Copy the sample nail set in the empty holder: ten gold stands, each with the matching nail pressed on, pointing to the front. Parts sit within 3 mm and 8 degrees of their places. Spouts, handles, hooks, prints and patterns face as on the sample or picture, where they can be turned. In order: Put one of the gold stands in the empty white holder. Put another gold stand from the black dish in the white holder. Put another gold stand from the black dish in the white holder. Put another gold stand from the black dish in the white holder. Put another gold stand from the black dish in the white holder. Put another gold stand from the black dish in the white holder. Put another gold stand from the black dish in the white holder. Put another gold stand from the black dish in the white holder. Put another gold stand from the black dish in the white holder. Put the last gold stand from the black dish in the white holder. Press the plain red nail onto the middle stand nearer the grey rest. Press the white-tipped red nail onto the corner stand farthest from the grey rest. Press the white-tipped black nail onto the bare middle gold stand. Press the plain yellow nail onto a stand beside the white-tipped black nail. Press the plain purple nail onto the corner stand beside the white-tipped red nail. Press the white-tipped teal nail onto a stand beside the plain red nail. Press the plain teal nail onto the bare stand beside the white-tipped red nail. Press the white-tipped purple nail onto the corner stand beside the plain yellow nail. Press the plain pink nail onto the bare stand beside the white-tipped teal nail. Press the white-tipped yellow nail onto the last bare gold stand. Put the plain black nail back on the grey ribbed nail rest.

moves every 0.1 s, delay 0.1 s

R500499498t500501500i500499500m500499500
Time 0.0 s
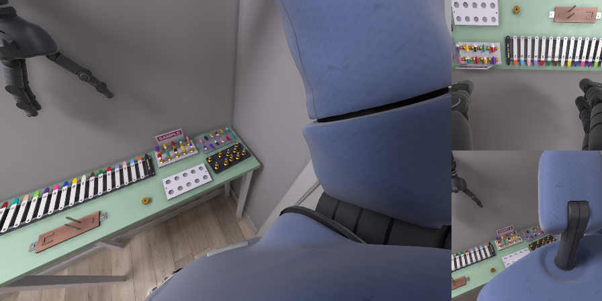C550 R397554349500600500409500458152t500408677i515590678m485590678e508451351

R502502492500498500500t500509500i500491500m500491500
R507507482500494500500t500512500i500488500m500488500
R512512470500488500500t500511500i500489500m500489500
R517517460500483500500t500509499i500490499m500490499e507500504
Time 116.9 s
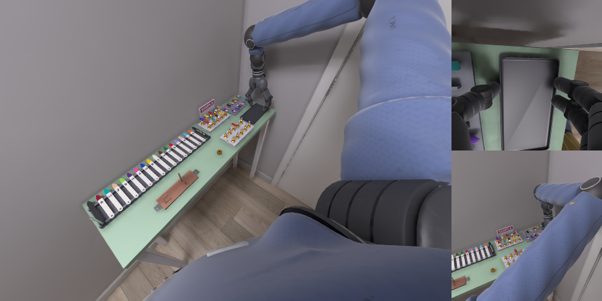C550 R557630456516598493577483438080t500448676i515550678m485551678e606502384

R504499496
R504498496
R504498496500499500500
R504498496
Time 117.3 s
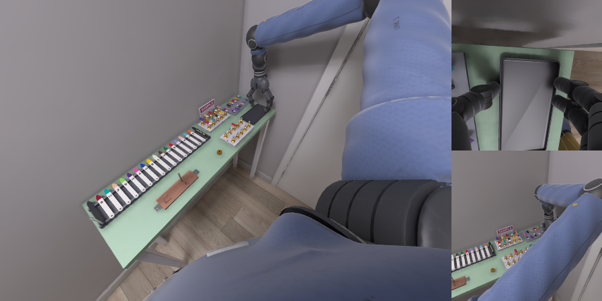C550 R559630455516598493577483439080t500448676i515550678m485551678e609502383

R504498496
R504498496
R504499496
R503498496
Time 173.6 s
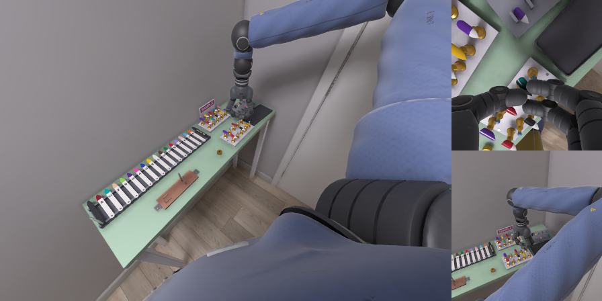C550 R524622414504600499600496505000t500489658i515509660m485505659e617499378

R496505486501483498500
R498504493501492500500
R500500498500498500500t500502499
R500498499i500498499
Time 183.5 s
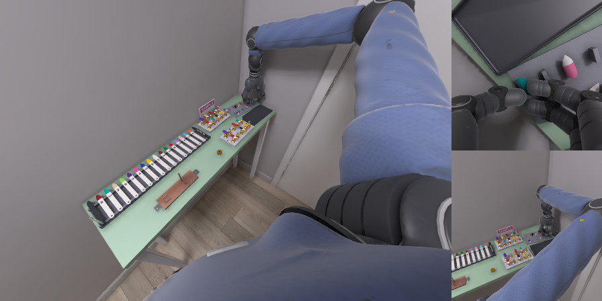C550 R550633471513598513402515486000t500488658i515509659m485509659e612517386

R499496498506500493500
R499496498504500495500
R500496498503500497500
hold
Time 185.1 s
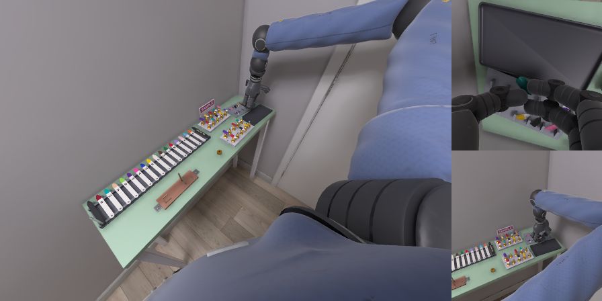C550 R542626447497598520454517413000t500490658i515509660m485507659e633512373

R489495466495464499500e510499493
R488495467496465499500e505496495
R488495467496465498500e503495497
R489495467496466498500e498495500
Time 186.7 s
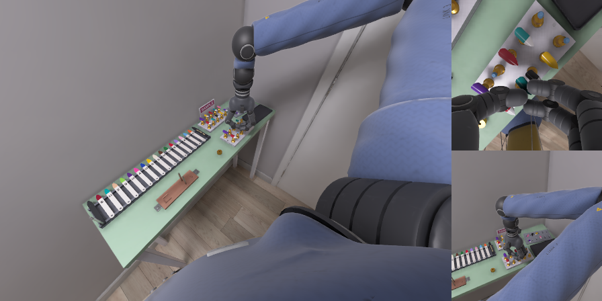C550 R523622391504600499600496508000t500490658i515509660m485506659e618495376

R497504494500491499500
R499501497
hold
R500498498500500501500
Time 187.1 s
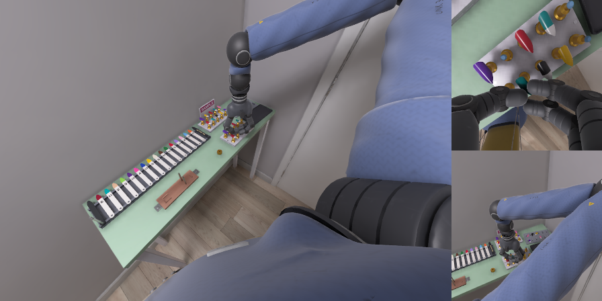C550 R522623389506600500598494520000t500490658i515509660m485506659e616494377

hold
hold
R500501499498499498500
R501503498496499496500
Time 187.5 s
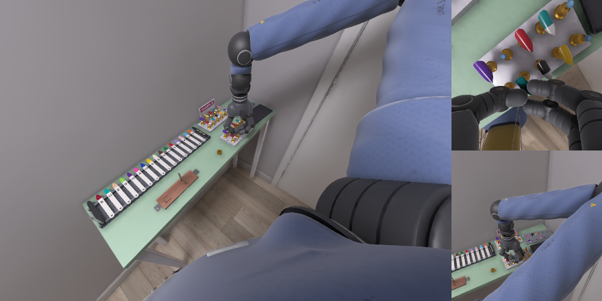C550 R522623389505600500598495521000t500490658i515509660m485506659e616495377

R500504498
R500504499499500499500
R501503499
R500501498
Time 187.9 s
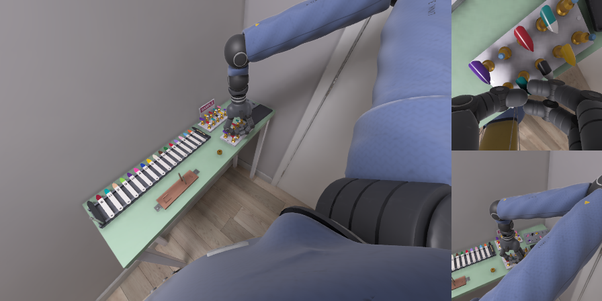C550 R523626388508600496597493522000t500490658i515509660m485506659e614495378

hold
hold
hold
R500500499501500497500
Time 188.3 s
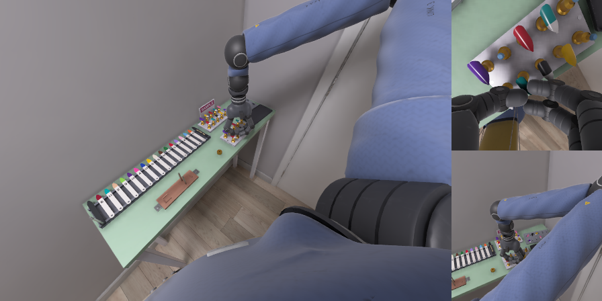C550 R523626388508600496597493521000t500490657i515510660m485506659e614495378

R499500499503500494500
hold
hold
hold
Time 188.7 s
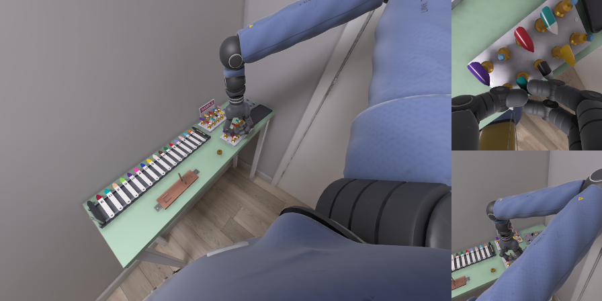C550 R523625389513599499597488521000t500490657i515510660m485506659e609494380

R501501498499500500500
R500501498497500501500
R500501499497500501500
R500501499497500501500
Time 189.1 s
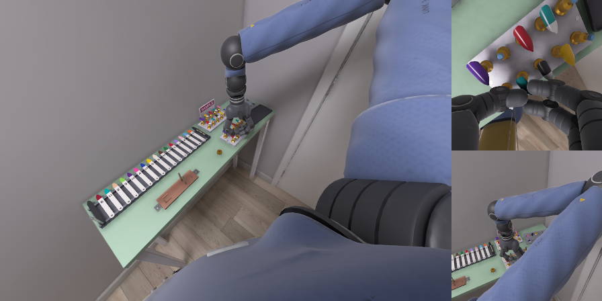C550 R523626388511599495597491522000t500490657i515510660m485506659e611495379

hold
hold
R499499498501506500500
R498498498501513501500e506501498
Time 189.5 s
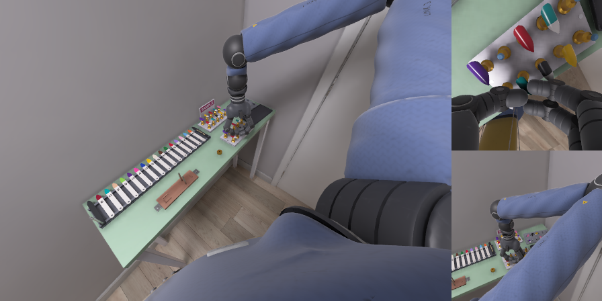C550 R523626388510599493598492521000t500490657i515510660m485506659e613496379

R498498498502518500500
R497498498502522498500
R496500498503524496500
R496500498504522495500
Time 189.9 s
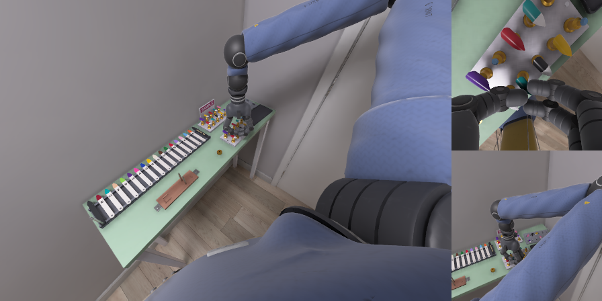C550 R522626388509599494599490486000t500490657i515510660m485506659e611496380

R497500498503513495500
R499501499502504497500
hold
hold
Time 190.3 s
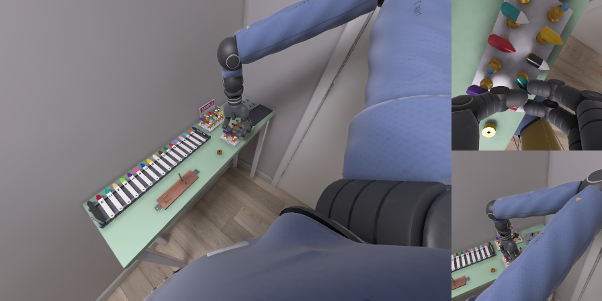C550 R521626388513599496596486475000t500490657i515510660m485506659e608495381

hold
R500499499499493505500
R502498499498486509500e533510489
R504499499498480510500
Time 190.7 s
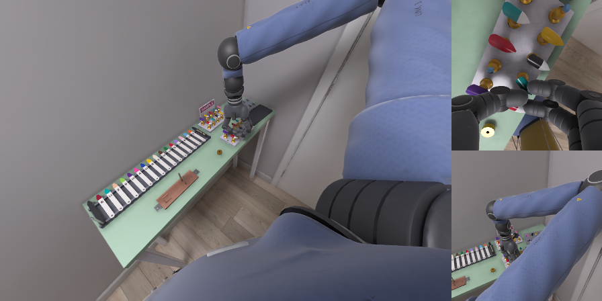C550 R522626388507600495598492485000t500490657i515510659m485506659e614497379

R503499499498477509500
R501498499499477506500
R501499500500480503500e508502496
R500499499500488501500
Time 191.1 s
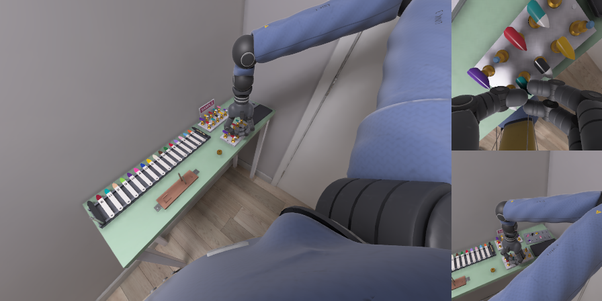C550 R522626388500600495599501515000t500490658i515509659m485506659e621499376

hold
R500499499
hold
hold
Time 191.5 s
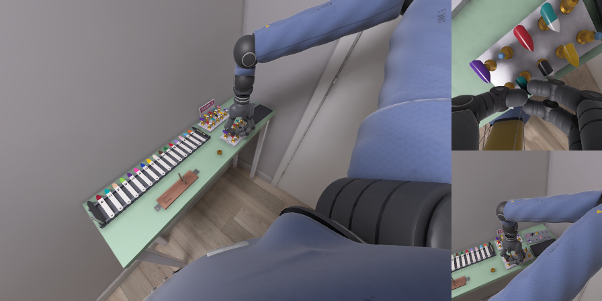C550 R523626388500600494598501521000t500490658i515509659m485506659e622499376

R499499499500499501500i500497500e507508500
R499499499499499502500t500499500i500499500m500502500e511513499
Rt500496501i500504501m500507501e509511499
Rt500493501i500507501m500510501
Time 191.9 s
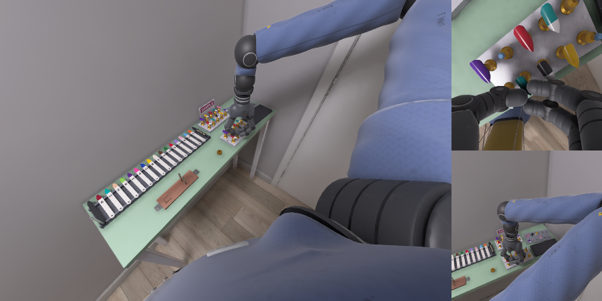C550 R523626388498600494598503522000t500489658i515509659m485507659e624502375

Rt500492501i500508501
R499499498t500493501i500507501
Rt500493501i500504500
Rt500497501i500501500m500501500
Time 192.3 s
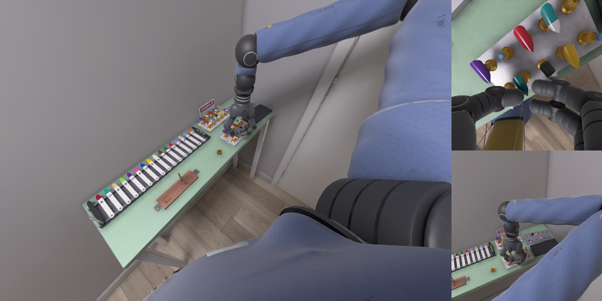C550 R523626388498600493598503522012t500482658i515517660m485516660e624502376

Rt500501500i500499500
Rt500502500
hold
hold
R500493499
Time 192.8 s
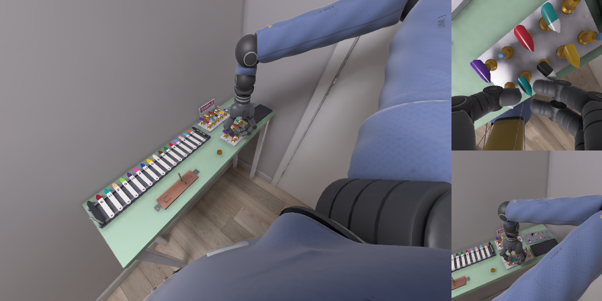C550 R523626388498600493598503522013t500482659i515517660m485517660e624502375

R501488500500500501500
R507487504501500507500
R514488509501500513500
R518493511500501516500
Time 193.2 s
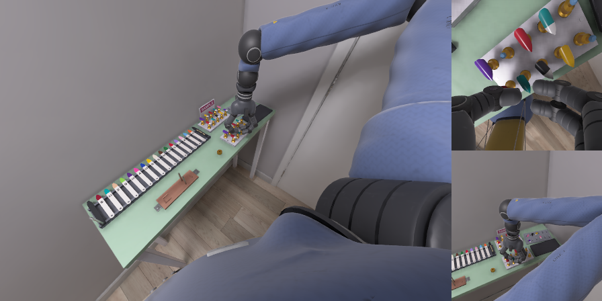C550 R525622390491599494597510522012t500482659i515517660m485517660e637506369

R516500511500501516500
R509505507500500510500
R502507502
R497507499e503512501
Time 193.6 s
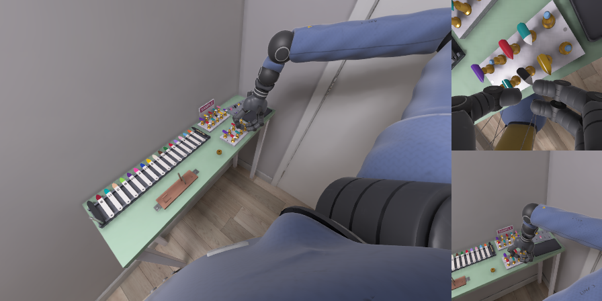C550 R529623394473596494594528521012t500482658i515517660m485517660e650517360

R498505498e504515501
R501502498e504509499
hold
hold
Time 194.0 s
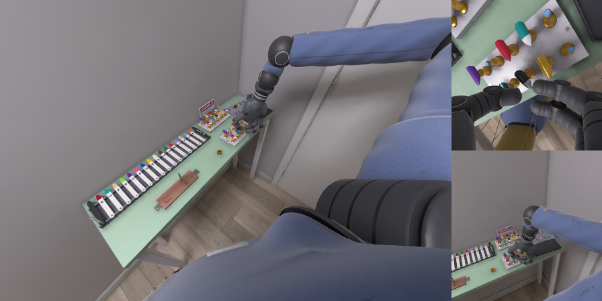C550 R529625394473596494594527521012t500482658i515517660m485517660e652521360

hold
hold
hold
R498499498
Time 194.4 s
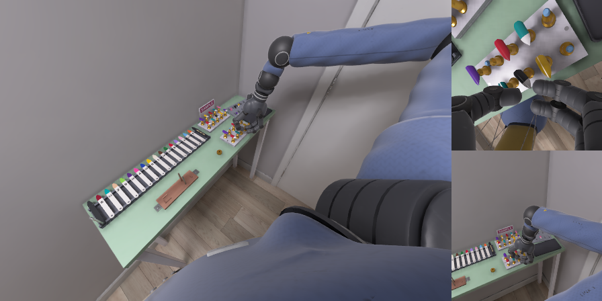C550 R529625394473596494594527521012t500482658i515517660m485517660e651521361

R497498497e503508500
R497498497e502512501
R498499497
hold
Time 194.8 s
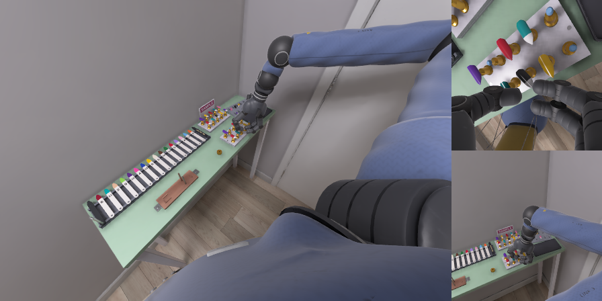C550 R528625393473596494594527521012t500482658i515517660m485517660e651523361

hold
hold
R499498498
R499498497
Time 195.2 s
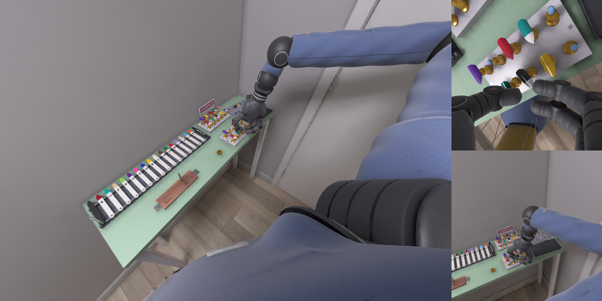C550 R528625393473596494594527521012t500482658i515517660m485517660e651523361

hold
hold
hold
R500499500
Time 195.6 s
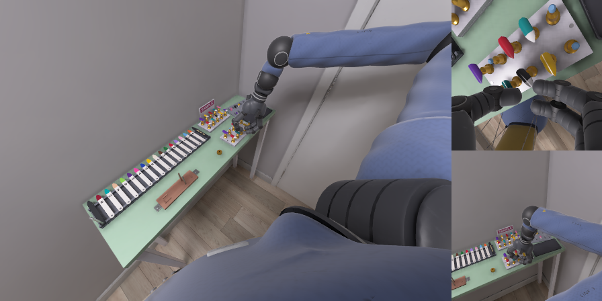C550 R528625393473596494594527521012t500482658i515517660m485517660e651523361

R502498501
R503498501
R502496501
R500491500
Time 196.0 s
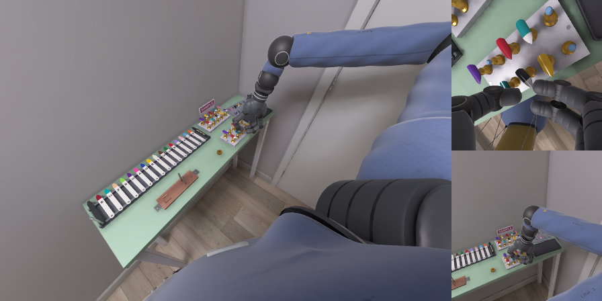C550 R529625393473596494594527521012t500482658i515517660m485517660e652523361

R499486500
R500489499
hold
hold
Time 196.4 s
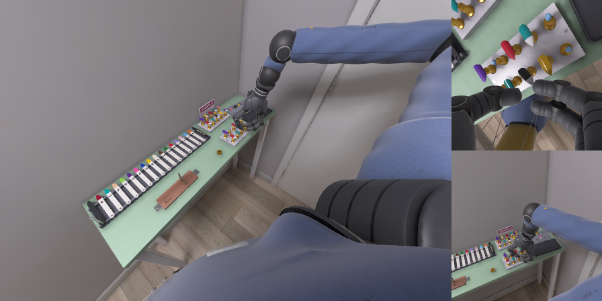C550 R529621394473596494594527521012t500482658i515517660m485517660e652523360

R499499499
R499498499t500504500i500496500m500496500
R498495500501495498500t500501499i500498499m500499499
R497493501501489496500t500505498i500496498m500496498
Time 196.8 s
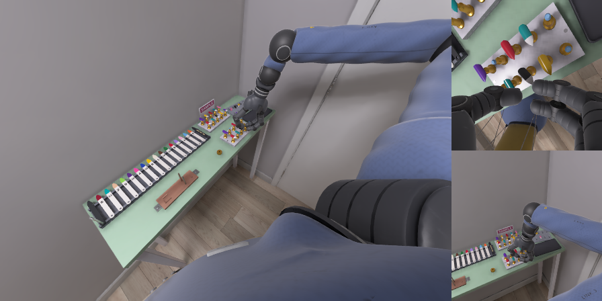C550 R529620394475597493593525527008t500484658i515515660m485515660e651522361

R495494503502481494500t500500499i500499500m500499500
R495495505504475492500t500503499i500497499m500497499e471480519
R494497505505472492500t500501501i500499501m500499501e468478519
R494498505505472492500t500501500i500499500m500499500e469480518
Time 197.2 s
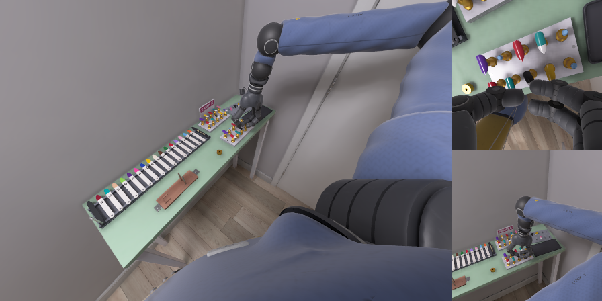C550 R528619396487599492581515556004t500486657i515512659m485512659e639513369

R495500504506472492500t500500501i500500501m500500501e472484516
R495502503507473493500e476488513
R497503501506479495500e484493508
R498504500504486497500
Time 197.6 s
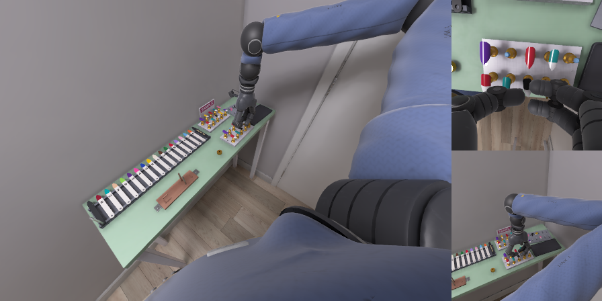C550 R527620398499600498555502584004t500486658i515513660m485513660e629507374

R499502500502493499500
R499500499501498500500
hold
hold
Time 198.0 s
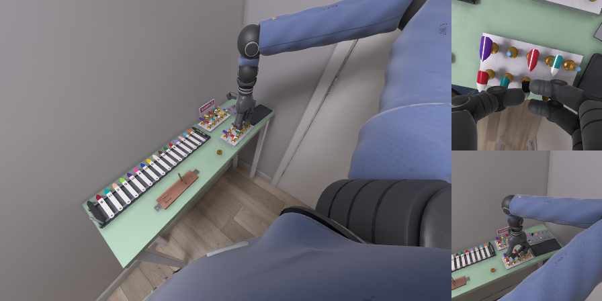C550 R526621399500600500549500587004t500486658i515513660m485513660e627507375

R499502499500499500500
R499506499
R499506499
R499504499
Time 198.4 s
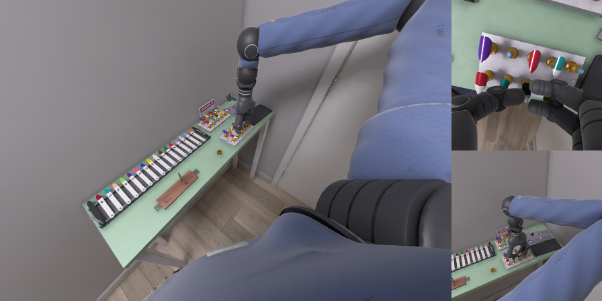C550 R526624399500600500548500588004t500486658i515513660m485513660e627508376

R500503499
R500502498
hold
hold
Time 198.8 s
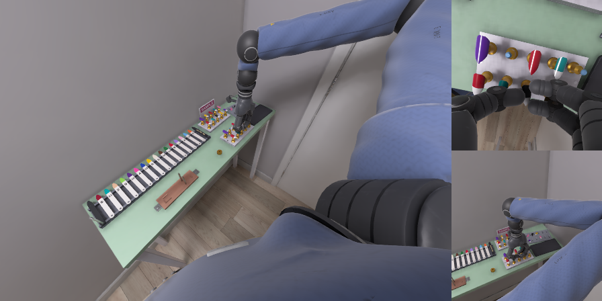C550 R526625399500600500548500588004t500486658i515513660m485513660e627508376

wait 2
R499499499
hold
R500500499
R500500499
R500498499
hold
R499499498
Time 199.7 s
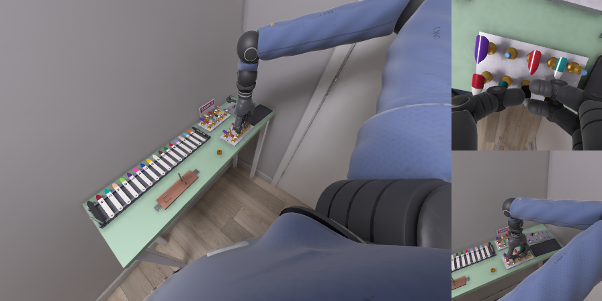C550 R526625399500600500548500588004t500486658i515513660m485513660e627509376

R499499498
Rt500500501
hold
hold
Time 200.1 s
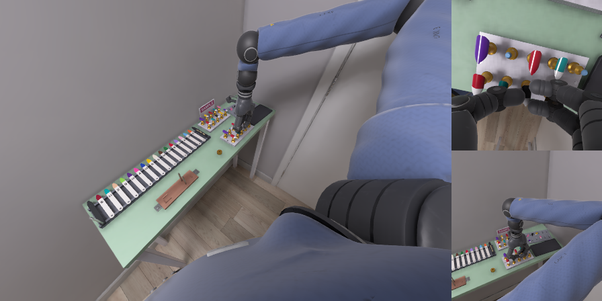C550 R526625399500600500548500588004t500486659i515513660m485513660e627509376

R500499499501503500500
R500499499501507500500
R499499499500510500500
R499499499500511500500
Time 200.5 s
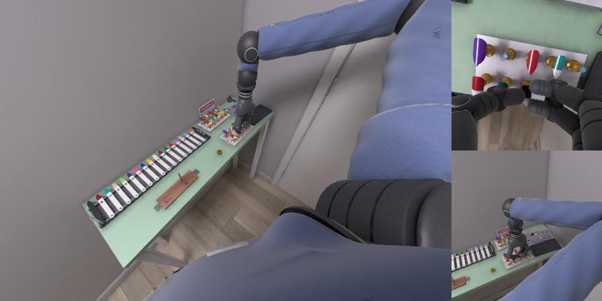C550 R526625399500600500556500583004t500486659i515513660m485513660e627509376

R500499499500508500500
R500499499500504500500
R499497499
R499494499
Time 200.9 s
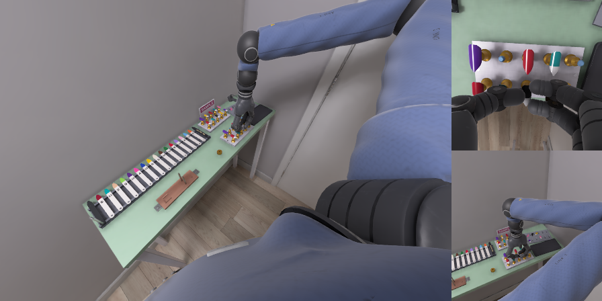C550 R526625399500600500562500578004t500486659i515513660m485513660e627509376

R499488498
R500482498
R500485499
R499493499
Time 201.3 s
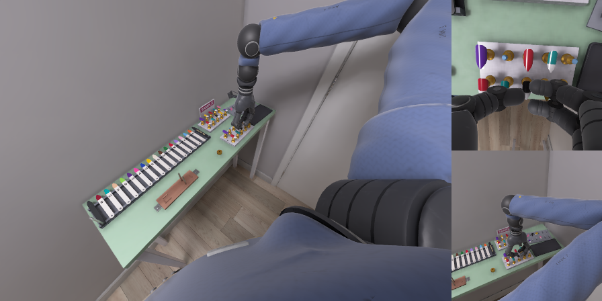C550 R526620399500600500562500578004t500486659i515513660m485513660e628508375

R499498499
hold
Rt500498500i500502500m500502500
R500492498t500490500i500510500m500510500
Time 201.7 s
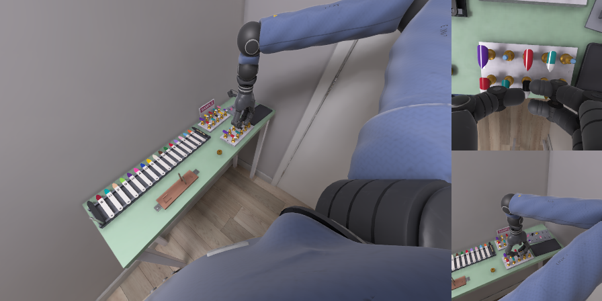C550 R526619399500600500562500578006t500485659i515513660m485513660e628507375

R499484499t500482500i500516500m500517500e501492496
R500480502501504499500t500479504i500524507m500524507e500485495
R502481506501510499500t500479513i500526518m500526518e498481494
R504487512501519499500t500479516i500520515m500519515e498486496
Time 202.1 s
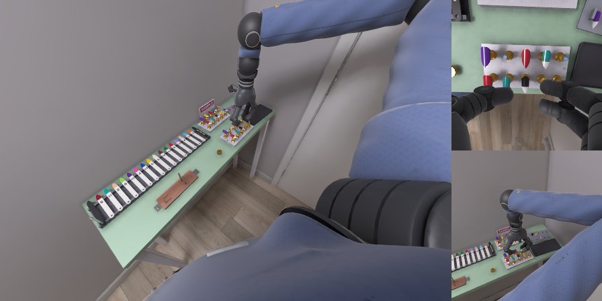C550 R527612401501600501571499571058t500460667i515541673m485541672e628501373

R507494518501527498500e497495500
R508500521501530498500i500506503m500506503e496502503
R508503521502531497500
R507504520502531497500
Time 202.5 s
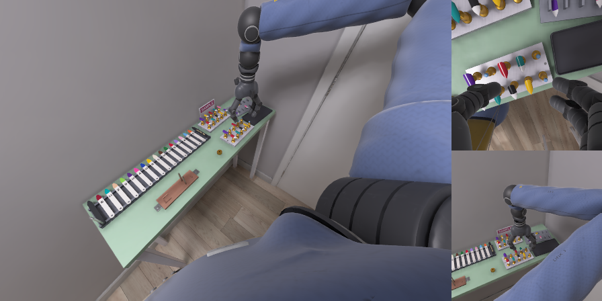C550 R530613411505600501595495532078t500449676i515550678m485550678e625500374

R507505519501531497500t500499500
R508506519501531497500e491505507
R507506520501530497500e488493504
R507506520500531497500e486490504
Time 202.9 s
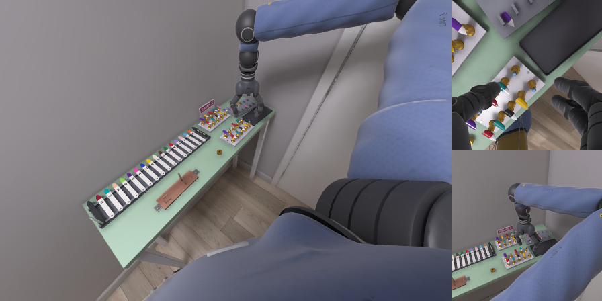C550 R534616420509600498598491485080t500448677i515550678m485550678e621500376

R507506520500531497500e488499506
R507508519500531497500e491508508
R507511518500531498500e493513509
R505512514500526498500e494512508
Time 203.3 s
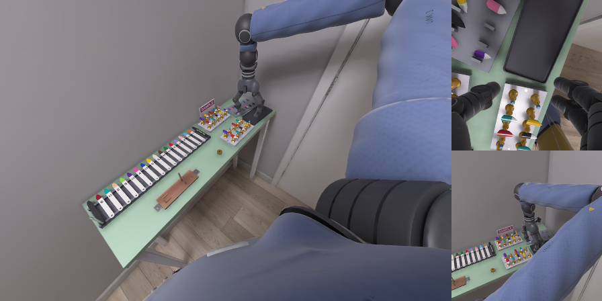C550 R537620428510599493583488446080t500448677i515550678m485550678e617501379

R503511508500519499500
R501506503500510499500
hold
hold
